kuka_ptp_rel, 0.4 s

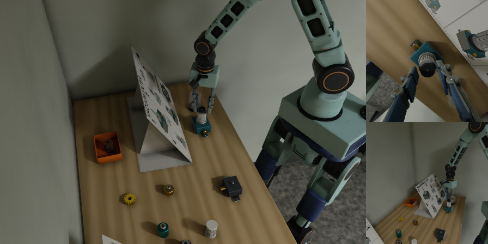R joints 43 26 -11 123 8 32 80, 272 -318 110, -1 -1 -100, 64 -77 0, 39. Torso joints 437. Camera 929 428 1001, -43 -57 -70, -80 60 1

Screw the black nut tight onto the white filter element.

PTP_REL {A1 10.40, A2 -0.32, A3 12.08, A4 0.00, A5 -10.13, A6 -0.18, A7 -35.53}
